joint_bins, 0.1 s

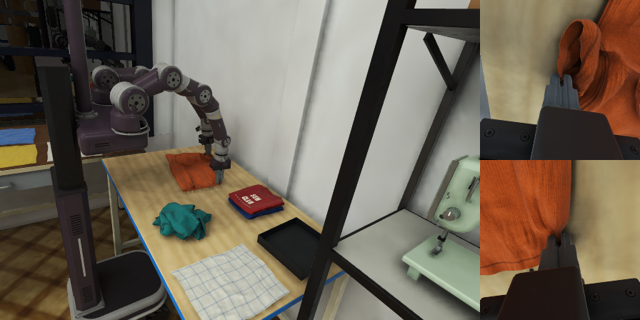R joints -7 63 40 51 0 26 -75, 497 -132 14, 0 0 -100, 99 -13 0, 5. L joints -3 86 -3 61 -1 28 -86, 593 158 34, 12 0 -99, -99 0 -12, 3. Torso joints 839. Base. Camera -194 -1191 711, 55 72 -41, 82 -56 11

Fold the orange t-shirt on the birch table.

127 122 133 132 125 120 132 19 128 121 131 137 127 120 128 0 128 128 128 128
